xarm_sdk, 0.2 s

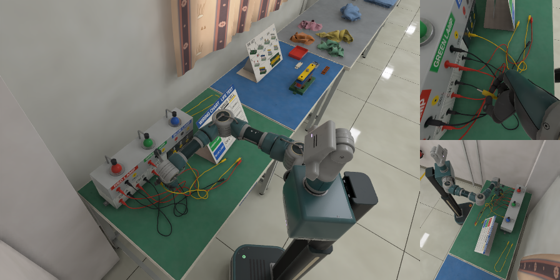R 620 -188 147, 60 7 -80, -62 -59 -52, 0, tips 19 36 106, 19 57 107, 6 45 62, -10 43 56, -22 42 51. Base. Camera 403 467 1249, 0 -65 -76, -100 -5 5
arm.set_servo_cartesian([619.5, -187.5, 147.0, -147.0, -18.2, -57.8])
arm.set_gripper_position(2)
arm.move_thumb(19.0, 35.7, 106.1)
arm.move_index(18.5, 57.1, 107.3)
arm.move_middle(6.0, 44.7, 62.2)
arm.move_ring(-10.1, 43.1, 55.8)
arm.move_little(-21.7, 41.9, 51.0)
base.move(0.0, 0.0, 0.0)

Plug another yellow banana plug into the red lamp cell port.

arm.set_servo_cartesian([670.1, -187.2, 140.0, -144.8, -19.7, -51.2])
arm.set_gripper_position(0)
arm.move_thumb(21.0, 45.2, 101.1)
arm.move_index(20.5, 48.6, 102.3)
arm.move_middle(6.0, 44.7, 62.1)
arm.move_ring(-10.3, 42.6, 56.1)
arm.move_little(-21.1, 41.1, 51.7)
